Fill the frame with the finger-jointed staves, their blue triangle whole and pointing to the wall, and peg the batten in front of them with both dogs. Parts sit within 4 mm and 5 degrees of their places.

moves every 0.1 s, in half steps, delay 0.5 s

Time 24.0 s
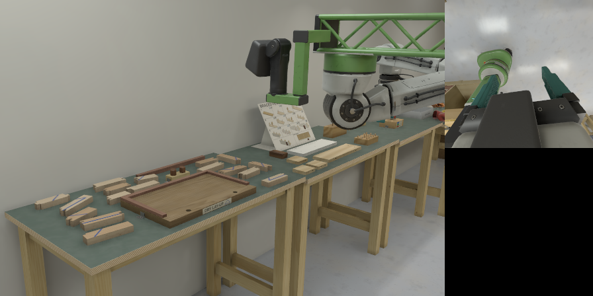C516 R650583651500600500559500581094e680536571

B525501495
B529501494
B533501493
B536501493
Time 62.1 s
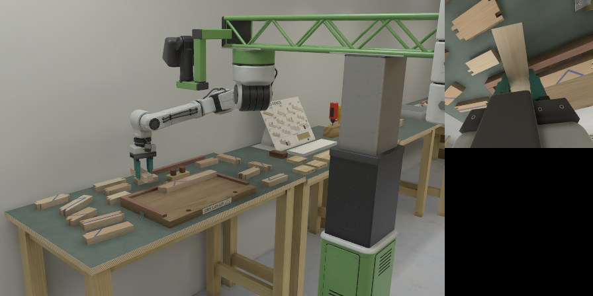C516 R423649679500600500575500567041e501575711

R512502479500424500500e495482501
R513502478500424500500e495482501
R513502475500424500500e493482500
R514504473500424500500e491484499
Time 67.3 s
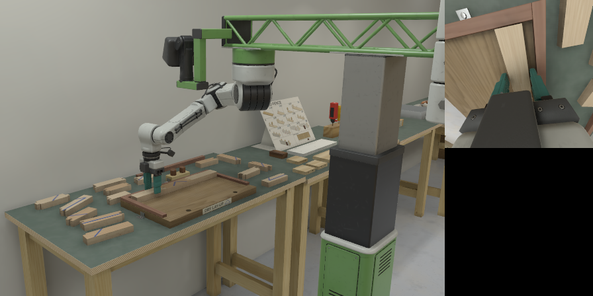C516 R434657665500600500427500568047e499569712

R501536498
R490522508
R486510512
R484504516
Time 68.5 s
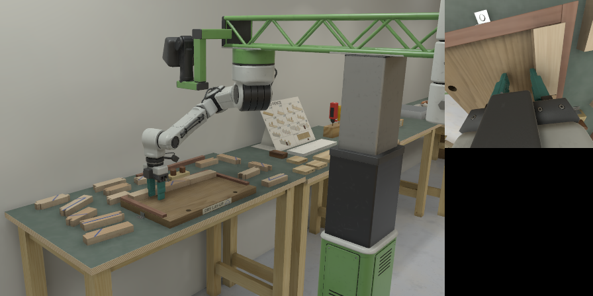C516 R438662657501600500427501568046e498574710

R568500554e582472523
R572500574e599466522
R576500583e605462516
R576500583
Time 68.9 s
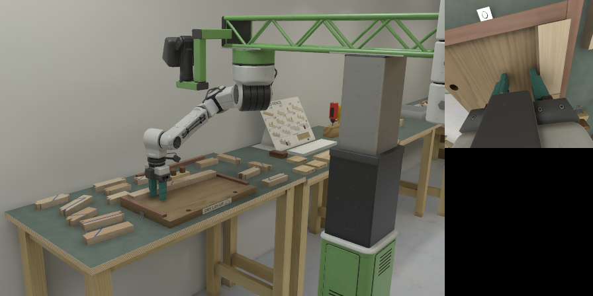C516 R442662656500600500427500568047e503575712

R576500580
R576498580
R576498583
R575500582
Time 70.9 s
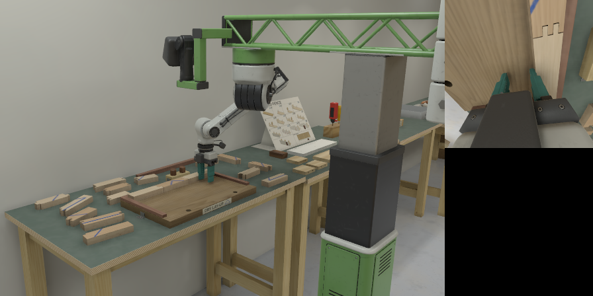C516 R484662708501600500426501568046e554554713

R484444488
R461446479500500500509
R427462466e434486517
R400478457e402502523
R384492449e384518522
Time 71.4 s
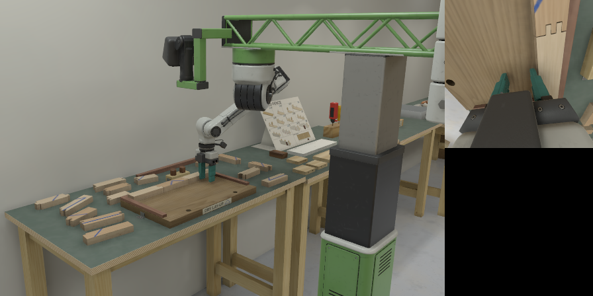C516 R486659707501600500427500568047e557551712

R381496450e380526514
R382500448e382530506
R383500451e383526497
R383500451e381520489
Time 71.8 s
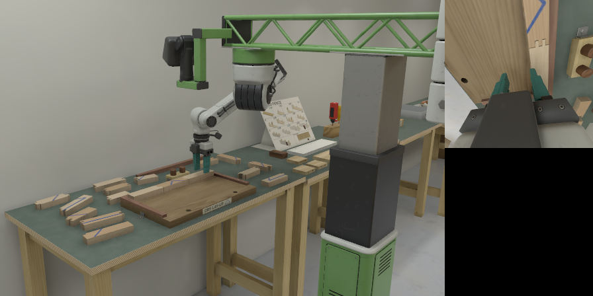C516 R474649701500600500427500568047e544547715

R381498450e380518479
R381500450e380520470
R381502450e385520462
R383498451
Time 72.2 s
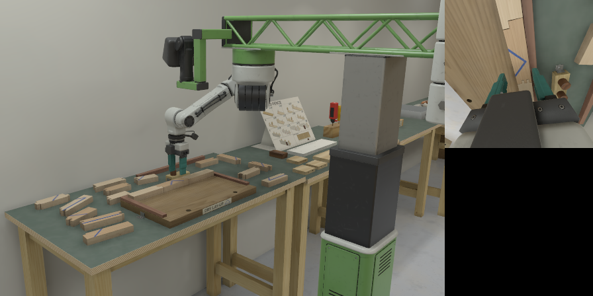C516 R449649691501600500427500568056e518553717

R389500452
R404508459
R425514466e435518457
R453518481
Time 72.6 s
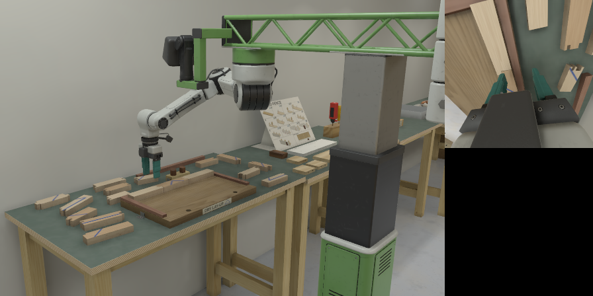C516 R423649680501600500427500568056e492557710

R479518492
R496512500
R500504500
hold
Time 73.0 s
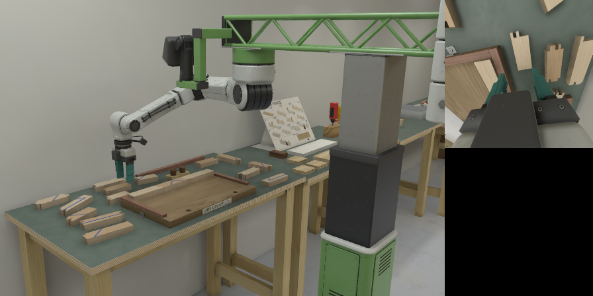C516 R401650670501600500427501568056e474562700

hold
hold
R500522500
R501544498
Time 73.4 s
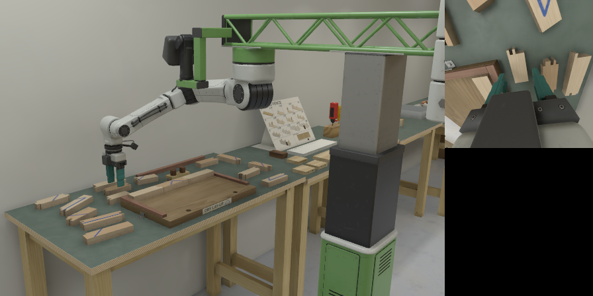C516 R397653669501600500427500568056e471564698

R501558498
R501556498e496532491
R503548499e493524491
R500534500
R499516502
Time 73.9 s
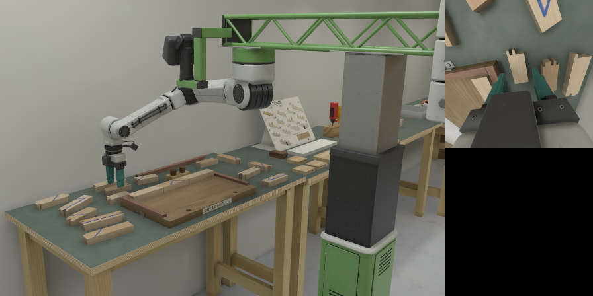C516 R397656669501600500427500568056e471567697

hold
hold
R501500498500500500460
R500500500500500500460
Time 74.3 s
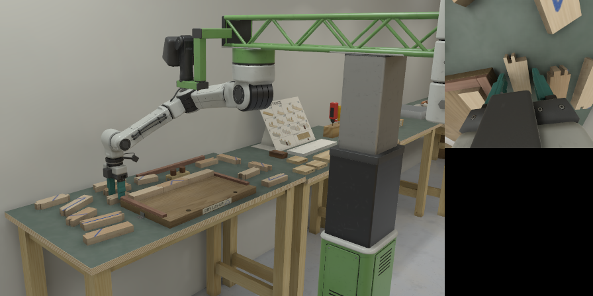C516 R397668668501600500427500568056e470573695

R500500500500500500460
hold
R501498498500500500460
R501498498500500500460
R500498500500500500490
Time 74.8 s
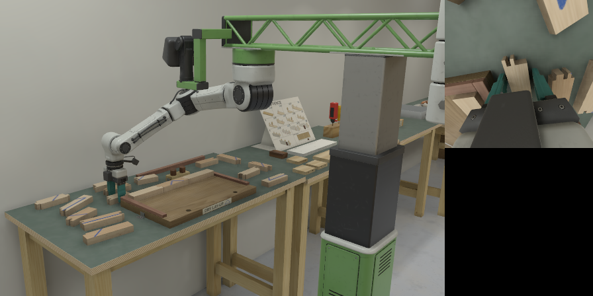C516 R397669668500600500426500568056e470574695

R500498500500500500490
R500498500500500500490
hold
hold
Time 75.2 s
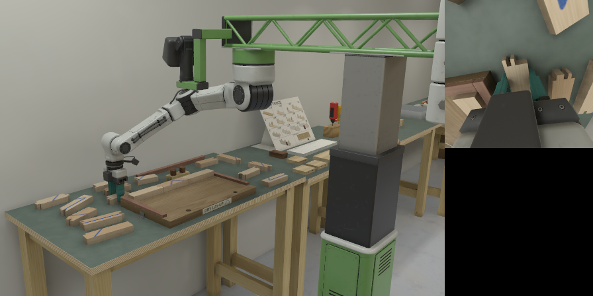C516 R397669668501600500426500568041e470574695

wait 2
R502478501
R502452501
R505428503e509450517
R515418506
R544428519
R577450535
R601474546e591468554
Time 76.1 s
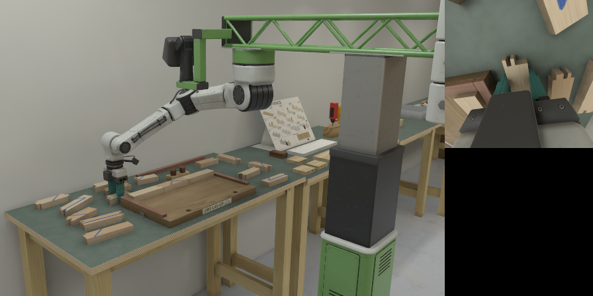C516 R397666668500600500426500568041e470571696

R612490551e605472551
R615498553e611478545
R615498553e612478539
R618502552e615482529
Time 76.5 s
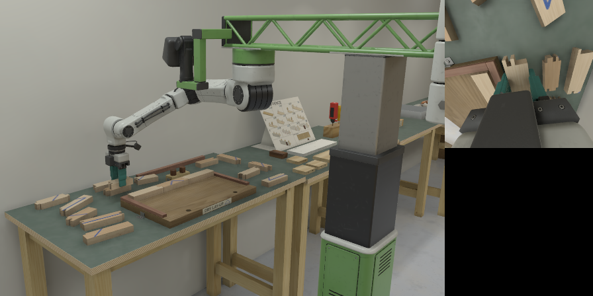C516 R403651672500600501426500568041e480561704

R617498554e616480520
R615498553e620478514
R615500553e615476503
R615500553500500500500e617474495
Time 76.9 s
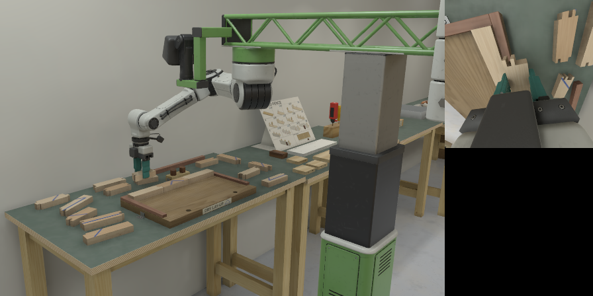C516 R427649682500600500427500568041e503555714

R615500553e615472487
R614500552
R607504550
R591512543
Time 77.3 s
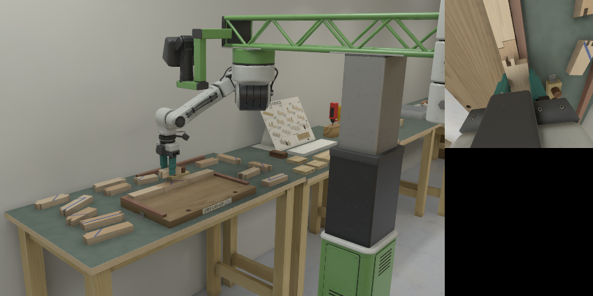C516 R452649694500600500427500568041e529551717

R570520530
R541522517
R516522508
R502514501
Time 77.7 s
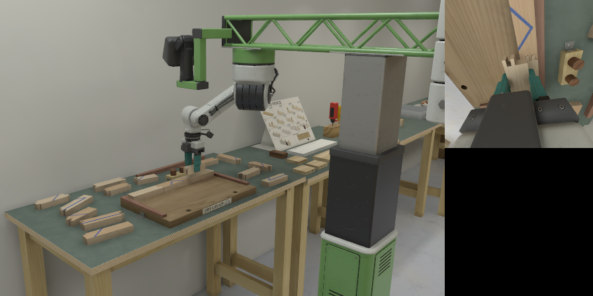C516 R477649705500600500426500568041e553546713

hold
hold
hold
hold
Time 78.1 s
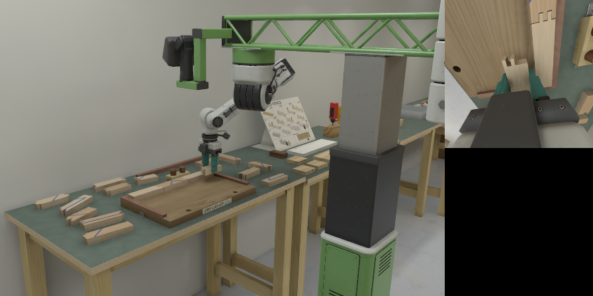C516 R489653710500600500426500568041e561547710

hold
R501502503
R502504504
R504508505
R504508505
R502510504e499500502
R502510501
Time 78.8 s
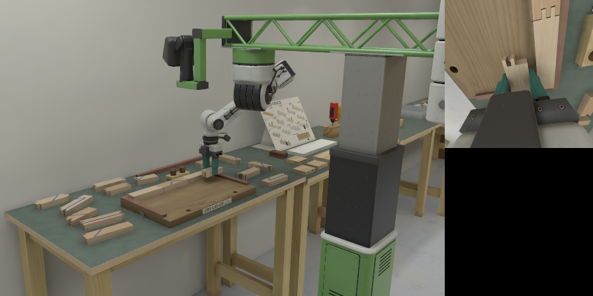C516 R489654711500600500426500568041e561548710

R502510501
R500510500
R500510500
R500510500
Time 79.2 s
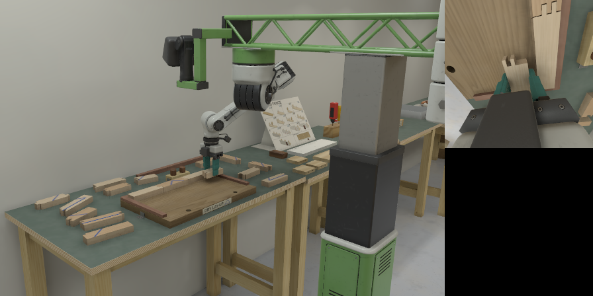C516 R490656712500600500426500568041e561549710

R502510501
R502508501
R502508501
R502508501500500500510
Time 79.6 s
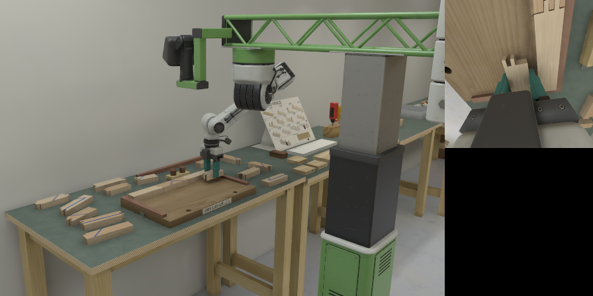C516 R490659712500600500426500568041e560551711

R500506500500500500506
hold
hold
hold
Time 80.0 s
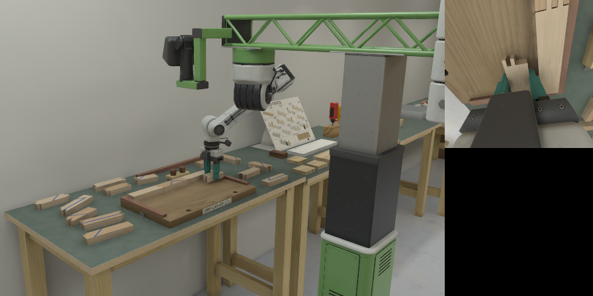C516 R491661712500600500426500568041e561552711

hold
hold
hold
R500476500
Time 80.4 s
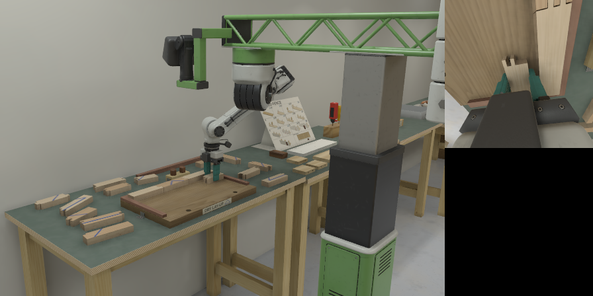C516 R491662712500600500426500568047e560553711

R502454501
R508448510
R518454520500506500509
R527464533500530500500
R535476539500554500500e531482483
R539488544500568500500e531492483
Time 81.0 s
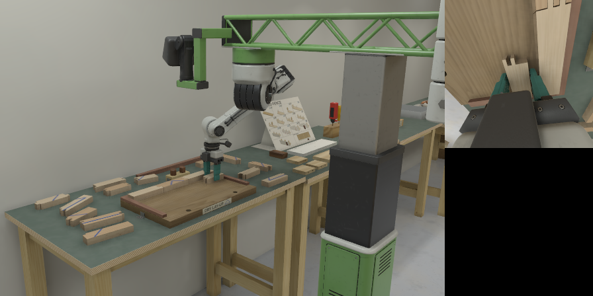C516 R491659712500600500426500568047e561549710

R539494544500576500500e530502485
R535496542500580500500e530508485
R535498539500580500500e523510488
R533500538500578500500
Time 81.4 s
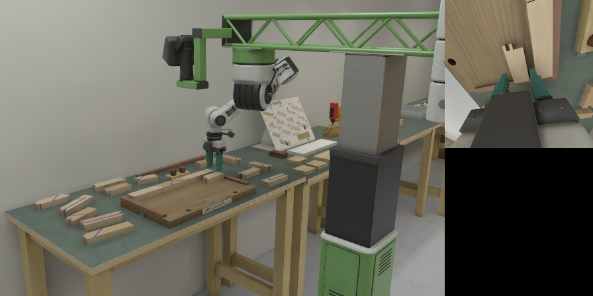C516 R495650717500600500437500578048e567543707

R531500537500578500500
R531502535500580500500
R529500534500580500500e514510492
R529498534500578500500e511504493
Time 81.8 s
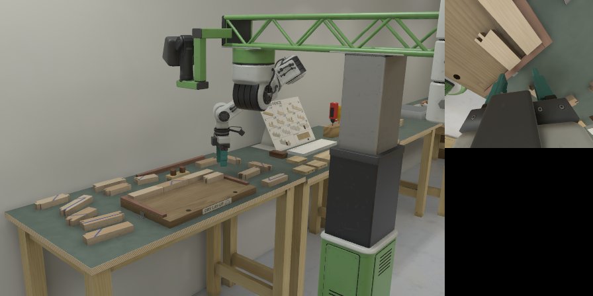C516 R503649727500600500489500599056e573544704

R529498534500578500500e511504493
R528498531500578500500e511508493
R528500531500580500500e510512494
R528500531500580500500e510514494
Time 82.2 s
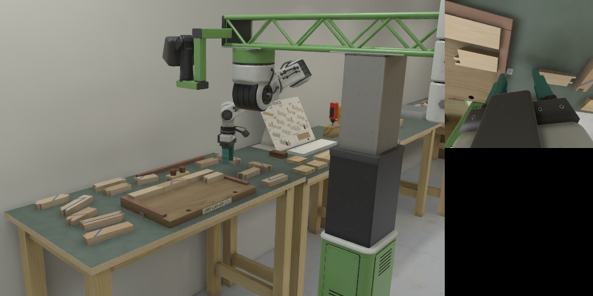C516 R510649734500600500546500589056e577547702

R527500533500578500500e508508495
R525500532500578500500e504506498
R525498532500580500500
R528498531500580500500
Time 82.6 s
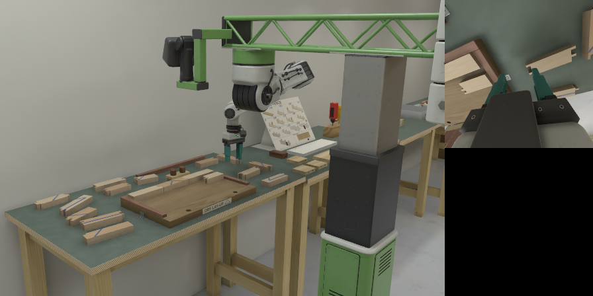C516 R516649741500600500588500548056e579548700

R528500531500580500500
R528500531500578500500e500502500
R527500533500578500500
R529498534500580500500
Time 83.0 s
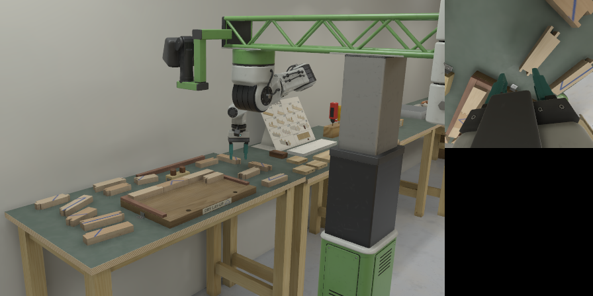C516 R522649748500600500600500491056e581550700

R529500534500580500500
R531498535500578500500e495504504
R531500535500578500500e490502508
R531500537501580498500
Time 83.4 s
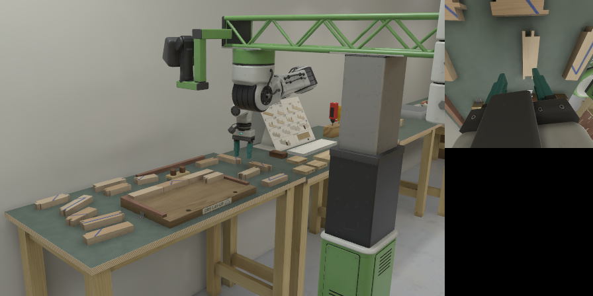C516 R528649755500600500578500437056e581552699

R533500538500580500500
R534500541500578500500
R537504543500578500500e485510510
R537508543500572500500e481512512
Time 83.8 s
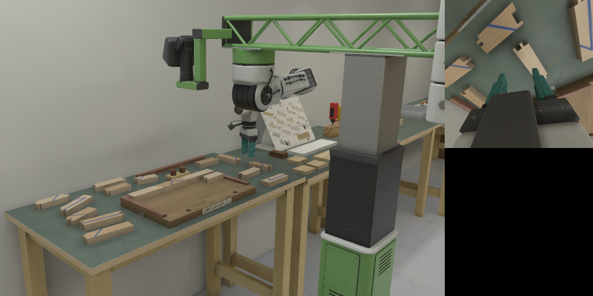C516 R534649763499600500529500404056e580553700

R536512540501562498500e477514514
R524518526501542498500e481516512
R512516514500520500500e491518504
R504514505500506500500e495512501
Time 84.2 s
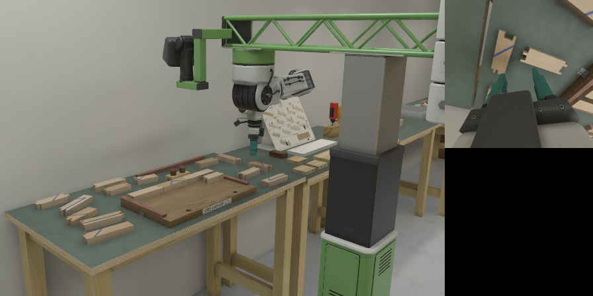C516 R541649771499600500471500404056e578556702

Re498500499
hold
hold
hold
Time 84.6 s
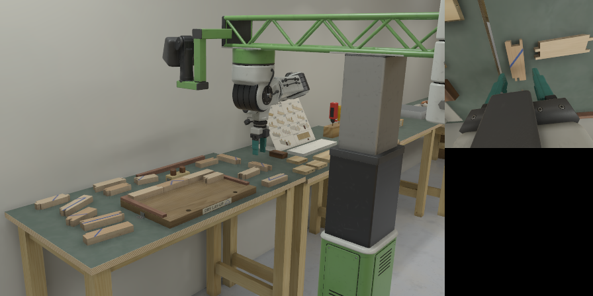C516 R548652778500600500436500423056e574560704

hold
R499522497
R498544496
R498558496
